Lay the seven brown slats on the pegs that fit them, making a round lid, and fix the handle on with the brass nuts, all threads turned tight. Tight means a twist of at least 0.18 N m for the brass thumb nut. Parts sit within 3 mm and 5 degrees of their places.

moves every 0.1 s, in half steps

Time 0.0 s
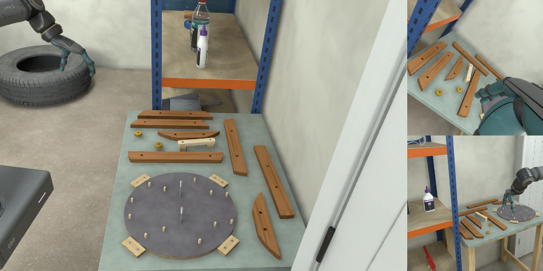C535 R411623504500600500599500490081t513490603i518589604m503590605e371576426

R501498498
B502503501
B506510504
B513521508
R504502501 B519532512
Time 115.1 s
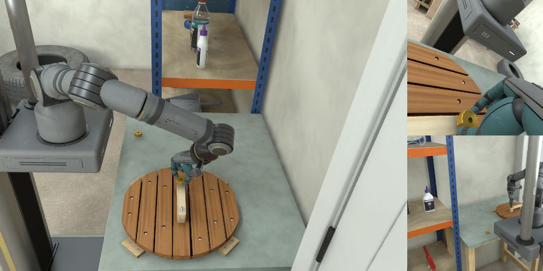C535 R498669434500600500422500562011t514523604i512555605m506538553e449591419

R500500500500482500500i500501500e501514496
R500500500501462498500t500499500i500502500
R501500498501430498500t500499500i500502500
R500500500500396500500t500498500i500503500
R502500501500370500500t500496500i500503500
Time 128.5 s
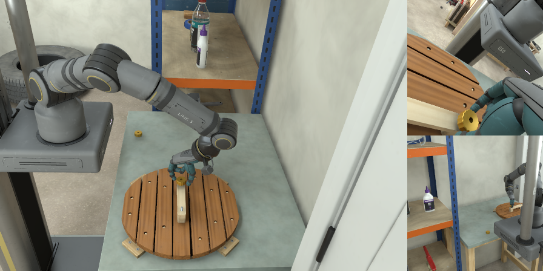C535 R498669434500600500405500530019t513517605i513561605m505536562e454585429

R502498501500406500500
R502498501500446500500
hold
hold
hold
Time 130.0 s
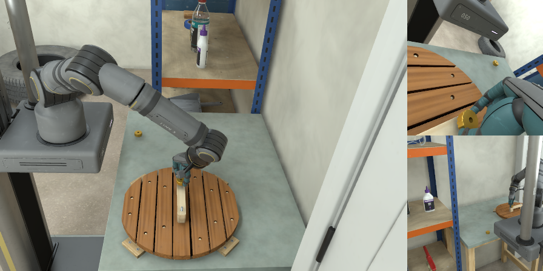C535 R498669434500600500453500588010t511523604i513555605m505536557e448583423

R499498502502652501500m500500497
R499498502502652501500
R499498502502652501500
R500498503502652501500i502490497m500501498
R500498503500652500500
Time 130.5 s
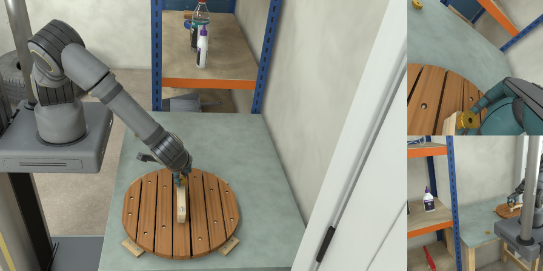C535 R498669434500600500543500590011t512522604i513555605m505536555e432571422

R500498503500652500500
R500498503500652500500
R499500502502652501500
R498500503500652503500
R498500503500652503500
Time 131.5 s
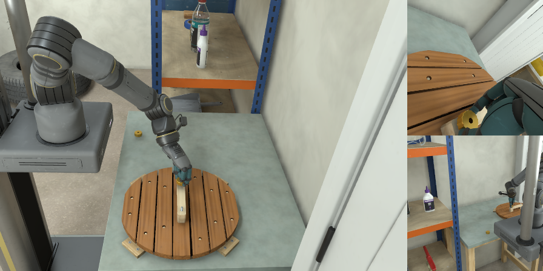C535 R498669434501600501548501412011t511523604i513555605m505538552e431570423

R503500502498650503500
R502500501498650503500
R502500501498650503500e582562515
R500500503499652502500
R499500502500648503500
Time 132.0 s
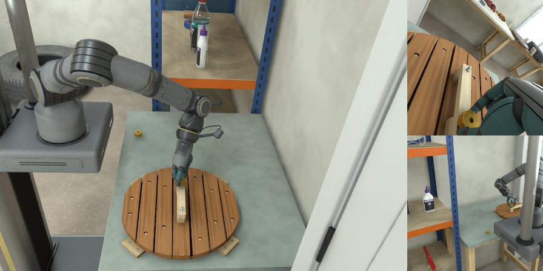C535 R498669434501600500459501409011t512524604i513556605m505538552e448581426

R500500500500626503500
R500500500500598503500t504513496i501488497
R500500500499578502500
R500498500500568500500e509526492
R500500500500564500500
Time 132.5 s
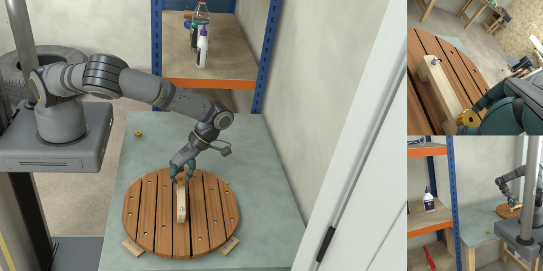C535 R498669434500600500407500462011t514524604i512556605m505538552e454588426

R500500500500564500500
R500500500500562500500
R500498500500564500500
R500498500500564500500
R500500500500560500500
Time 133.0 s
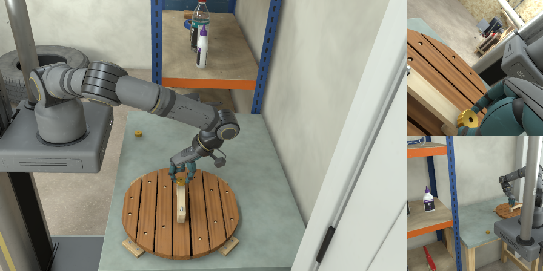C535 R498669434500600500400500505011t513524604i512556605m505538552e454592424

R500500500500544500500
hold
hold
hold
hold
R500498500500504500500t507523491i504479492m500499501
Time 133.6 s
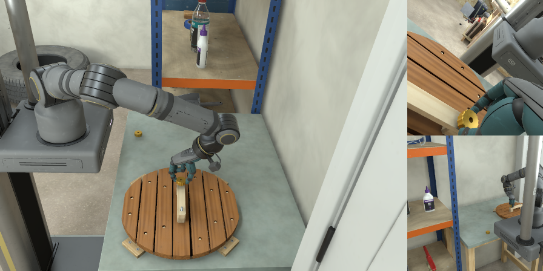C535 R498669434500600500402500519011t512523604i513556605m505538552e453592423

R500498500500506500500t508534483i506469484
R500498500500510500500t508535482i506468483
R500500500500514500500t508536482i504467482
R500498500500520500500t509536482
R500498500500526500500m500501499
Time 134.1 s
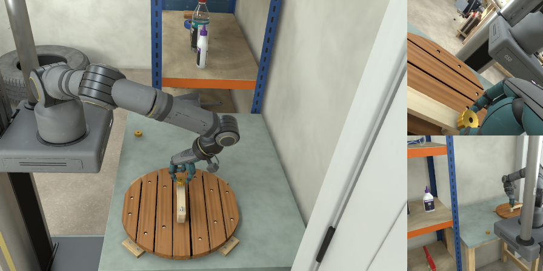C535 R498669434500600500403500526009t510524604i514555605m505537553e453592422

R500498500500536500500
R500500500500544500500
R499500502500550500500t513536481
R499500502500554500500e475502476
R499498502500554500500e467510467
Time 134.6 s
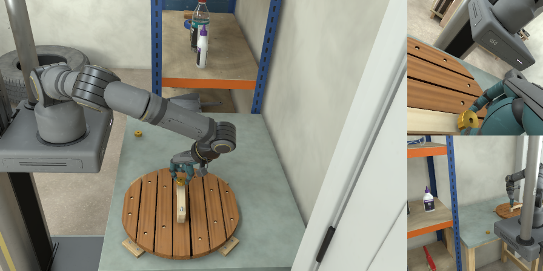C535 R498669434500600499414500552009t509524604i515555605m505538552e450592420

R500498500501552498500e466520462
R500498500501538498500
R500498500t515537481i504468483
hold
Rt517537480
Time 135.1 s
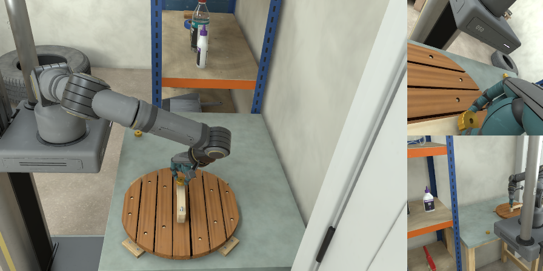C535 R497669434500600500429500570009t507524604i515554605m505538552e445595415

hold
hold
Rt511520493i501482493
Rt499500500i500499500
R500496500t500499500i500501500
R500494500500498500500t500499500i500502500
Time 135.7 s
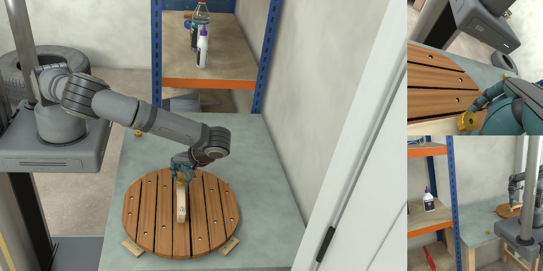C535 R497669434500600500429500570012t506522604i515556605m505538552e445595415

R502492501500484500500t501499500i500502500
R502488501500462500500t501498500i500502500
R500482500500434500500t503489500i499509500m500499504
R500478500500410500500t504490500i498510500m500499505
R500476500499388502500t505493500i498507500
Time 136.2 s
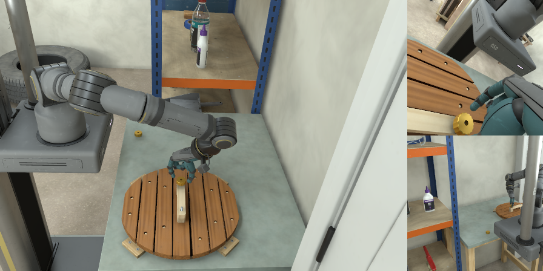C535 R497666434501600500409500540025t509513604i514565605m505537556e449594417

R500476500499376502500i498501500m500500505
R502478501499370502500i499499500m500500505
R502480501500368500500e505452534
R500484500500366500500
R500486500500366500500m500500501
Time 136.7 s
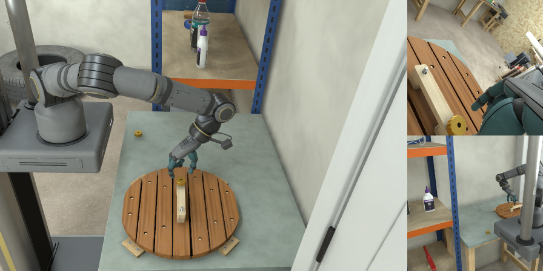C535 R498663434500600500412500453026t512512604i513565605m505537561e452587424

R500488500499366502500
R500490500500368500500e456448499
R500492500500366500500e443448492
R500494500500368500500e430450487
R500494500498366499500
